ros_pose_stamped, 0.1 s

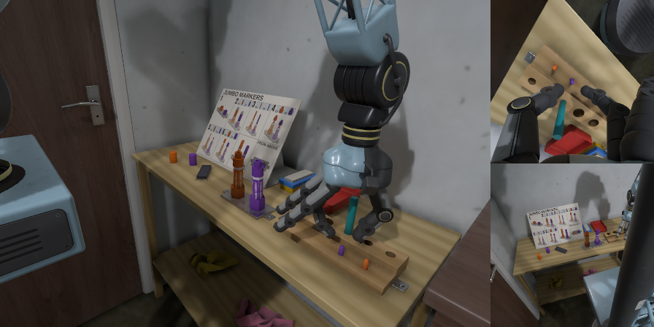R 574 -264 876, 0 0 -100, -59 81 0, 30, tips 0 -27 176, 30 123 159, 0 26 178, -30 125 157. Camera 134 -455 1179, 63 69 -36, 74 -67 1
pose: {position: {x: 0.5735, y: -0.2638, z: 0.8762}, orientation: {x: -0.309, y: 0.951, z: -0.002, w: 0.002}}
gripper: {position: 0.0302}
thumb: {thumb_x: 0.0000, thumb_y: -0.0275, thumb_z: 0.1761}
index: {index_x: 0.0303, index_y: 0.1227, index_z: 0.1589}
middle: {middle_x: 0.0000, middle_y: 0.0260, middle_z: 0.1776}
ring: {ring_x: -0.0303, ring_y: 0.1247, ring_z: 0.1570}

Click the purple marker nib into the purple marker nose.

pose: {position: {x: 0.5714, y: -0.2645, z: 0.8611}, orientation: {x: -0.308, y: 0.951, z: -0.002, w: 0.002}}
gripper: {position: 0.0251}
thumb: {thumb_x: 0.0000, thumb_y: -0.0235, thumb_z: 0.1761}
index: {index_x: 0.0303, index_y: 0.1252, index_z: 0.1564}
middle: {middle_x: 0.0000, middle_y: 0.0220, middle_z: 0.1786}
ring: {ring_x: -0.0303, ring_y: 0.1239, ring_z: 0.1574}
